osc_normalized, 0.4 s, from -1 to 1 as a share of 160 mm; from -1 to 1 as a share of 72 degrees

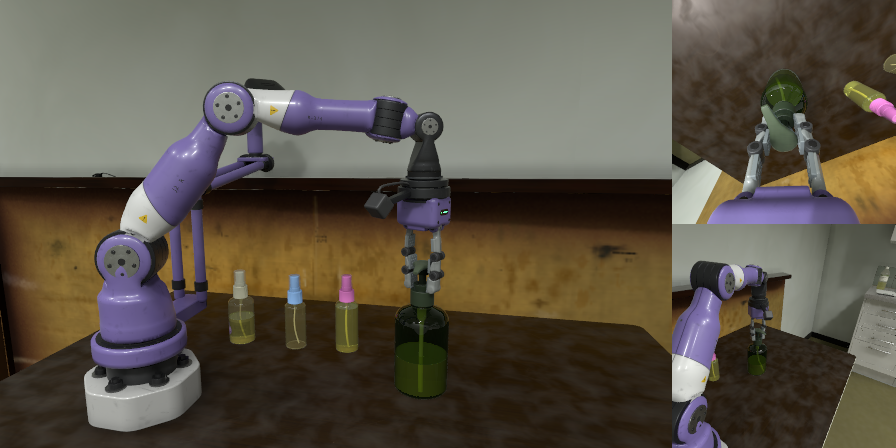R 369 122 162, 0 0 -100, -86 51 0, 25. Camera 406 -500 347, -25 95 -17, 97 25 -1

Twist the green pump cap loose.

[0.006, 0.005, 0.023, 0.004, -0.003, 0.229, 0.62]
